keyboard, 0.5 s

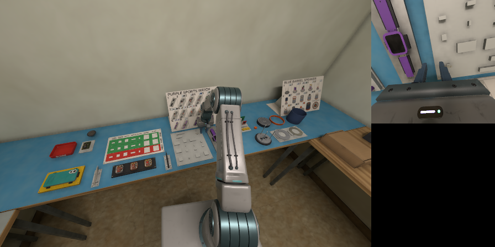R 135 735 669, 0 100 0, -99 -1 -16, 31. Base. Camera 771, 0 70 72, 100 0 0

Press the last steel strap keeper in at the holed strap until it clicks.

> a38 f7 w4 e2
